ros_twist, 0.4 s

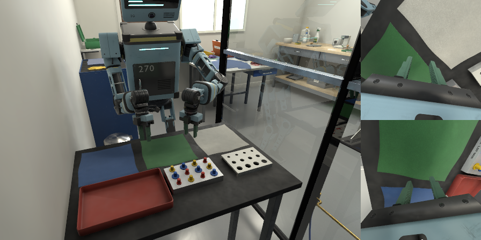R 493 -128 77, 30 1 -95, 81 53 26, 44. L 502 107 70, -1 0 -100, 78 63 -1, 44. Base. Camera 1409 -188 629, -86 23 -45, 26 96 -2

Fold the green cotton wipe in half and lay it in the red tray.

right_twist: {linear: {x: 0.016, y: 0.008, z: -0.047}, angular: {x: 0.05, y: 0.26, z: -0.45}}
right_gripper: {position: 0.044}
left_twist: {linear: {x: 0.004, y: -0.041, z: -0.038}, angular: {x: 0.00, y: 0.01, z: -0.55}}
left_gripper: {position: 0.044}
cmd_vel: {linear: {x: 0.000, y: 0.000}, angular: {z: 0.000}}
